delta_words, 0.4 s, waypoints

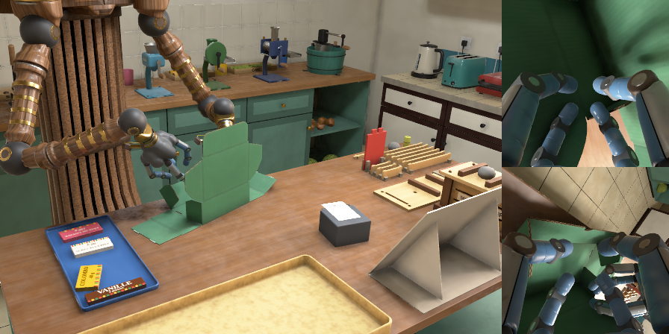R -239 675 1565, 35 76 55, 78 -56 27, 53, tips 0 -36 179, 36 0 179, 0 36 179, -36 0 179. L -47 704 1585, 16 63 -76, -80 54 28, 37, tips 0 28 179, 28 0 179, 0 -28 179, -25 -1 178. Base. Camera 807, 1 39 92, 100 -2 0

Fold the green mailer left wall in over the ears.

R left 18 down 7 tipaway 5 ccw 9 tipright 5 close 1t500500500i500500500m500500500r500500500 L right 3 down 13 near 1 tipleft 1 open 1t500500500i500500500m500500499r459513509 B500500499
